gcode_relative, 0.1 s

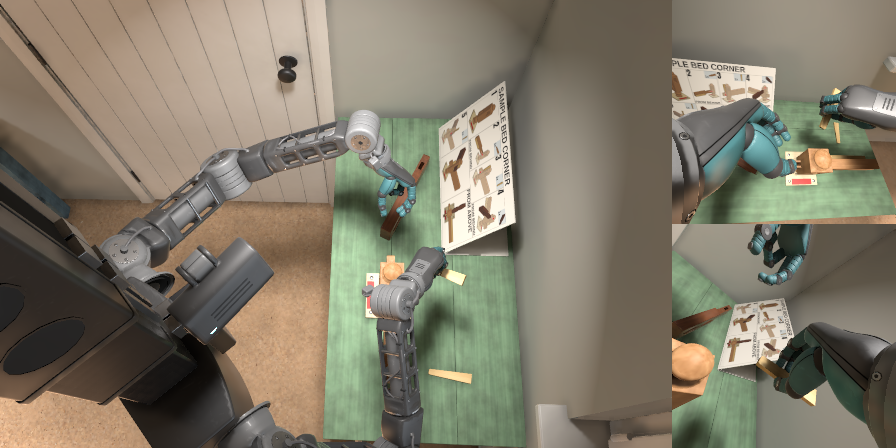R 579 -145 1068, 39 -21 -90, 85 45 26, 14, tips 16 34 123, 24 63 124, 6 63 124, -10 43 56. L 588 17 1121, -52 -36 -77, -83 45 34, 30, tips 15 -25 124, 23 -69 125, 6 -69 125, -10 -40 66. Base. Camera 173 -357 2442, 20 31 -93, 77 -64 -4

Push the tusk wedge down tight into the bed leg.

T1 G91 G1 X-3.9 Y22.2 Z4.6 A-2.8 B-2.1 C0.7 S0.3
T2 G91 G1 X7.7 Y20.1 Z-2.4 A-1.5 B2.4 C1.0 S30.2
